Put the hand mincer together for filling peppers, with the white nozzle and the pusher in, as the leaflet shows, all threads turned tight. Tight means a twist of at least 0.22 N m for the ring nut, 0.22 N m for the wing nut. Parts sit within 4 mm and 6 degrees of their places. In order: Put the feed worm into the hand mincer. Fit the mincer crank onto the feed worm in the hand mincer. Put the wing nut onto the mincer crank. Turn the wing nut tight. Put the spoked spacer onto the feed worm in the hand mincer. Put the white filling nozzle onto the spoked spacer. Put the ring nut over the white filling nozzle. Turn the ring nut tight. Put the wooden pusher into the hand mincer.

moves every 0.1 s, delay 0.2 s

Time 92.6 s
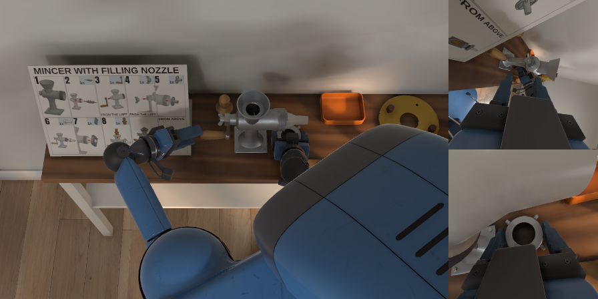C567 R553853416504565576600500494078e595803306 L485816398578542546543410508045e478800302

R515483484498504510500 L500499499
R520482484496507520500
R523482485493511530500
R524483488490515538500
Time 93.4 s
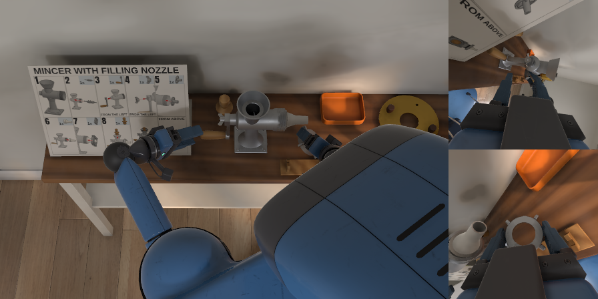C567 R570838407469569565558568456078e597801289 L485815398578542546543410508045e478800302

R501472517496509541500
R494468516500503537500
R492473511503499527500
R494482507503497516500
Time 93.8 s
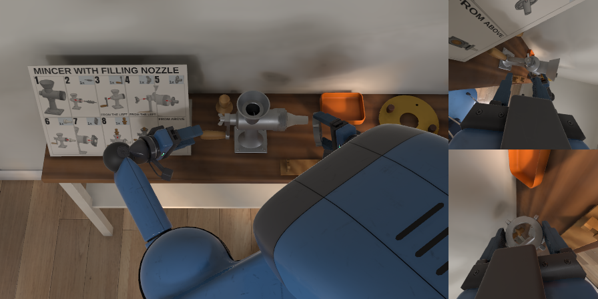C567 R570828413443549566511584447078e593802295 L485816398578542546543410508045e478800302

R496491502502498507500
hold
hold
R500500500
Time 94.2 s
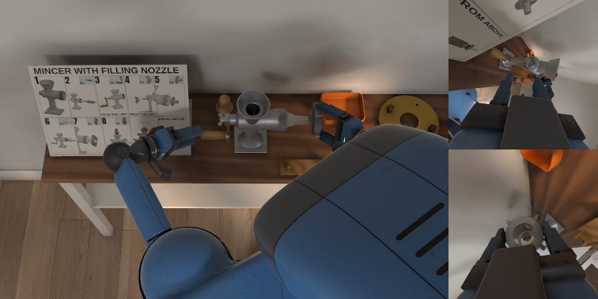C567 R569823415435538566500587450078e593802297 L485815398578542546543410508045e478800302

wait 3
R497499499
R493499499
R486500499
R479499500
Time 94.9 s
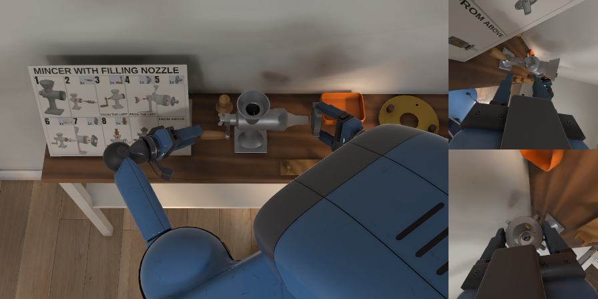C567 R568823415435538566500587450078e593802297 L485815398578542546543410508045e478800302

R474499500
R472499499
R474499499
R479499499
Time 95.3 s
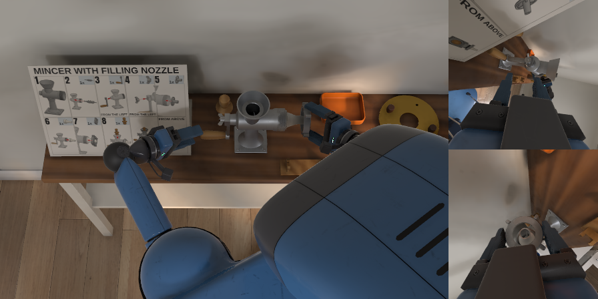C567 R556823415436538566500587450078e595802296 L485815398578542546543410508045e478800302

R485499500
R489499500499500500500
R492499500497500500500
R495500500494500500500
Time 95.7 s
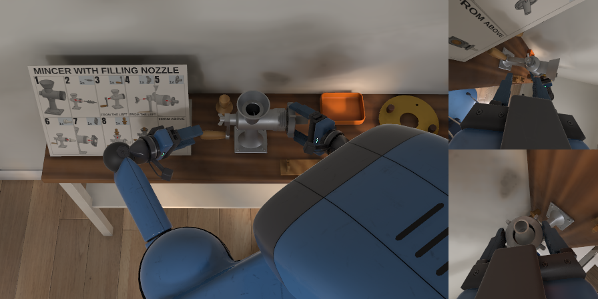C567 R549823415436538566500586450078e596802297 L485815398578542546543410508045e478800302

R497501500484500501500
R497501499474500501500
R497502498467500501500
R497501498464500501500
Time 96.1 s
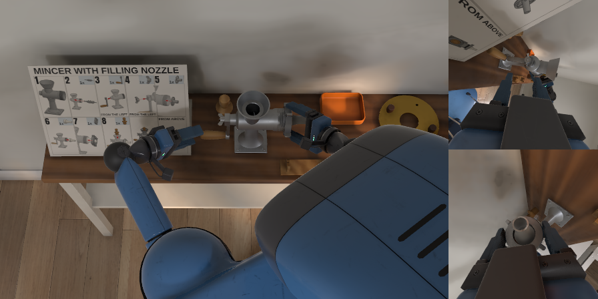C567 R548823415436550558500576435078e595803303 L485815398578542546543410508045e478800302

R497501498464500501500
R497501498466500501500
R499500498472500501500
R501499499481500500500
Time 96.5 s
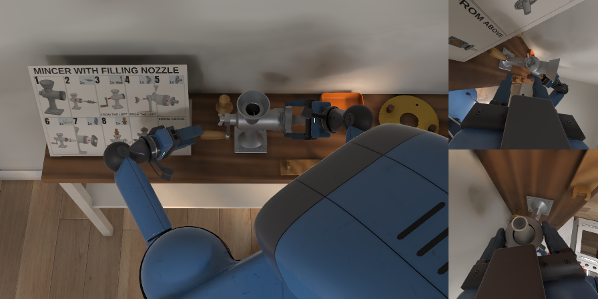C567 R548824414436573525500532405078e593801325 L485815398578542546543410508045e478800302

R502499499490500500500
R503499500
hold
hold
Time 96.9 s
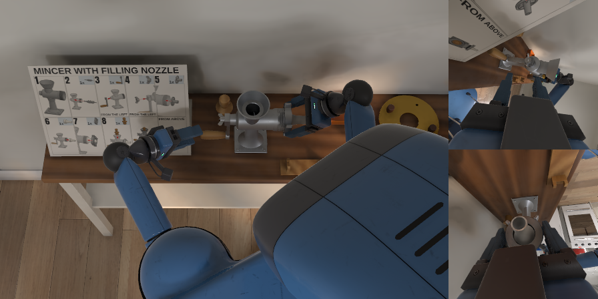C567 R548824413436576506500508400078e592799332 L485816398578542546543410508045e478800302

hold
R502500500500500500516
hold
hold
hold
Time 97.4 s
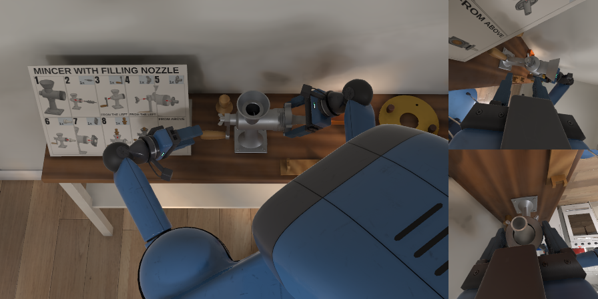C567 R548824413436576507500508400083e592799332 L485815398578542546543410508045e478800302

hold
hold
R499500499500500505500
R498499499500499514500
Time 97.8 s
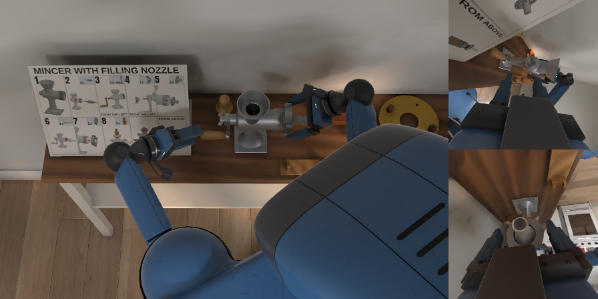C567 R549824413436576507500508400094e593799332 L485815398578542546543410508045e478800302

R497500499500498523500
R497499499500497529500
R498498500501497530500
R499498501501498527500
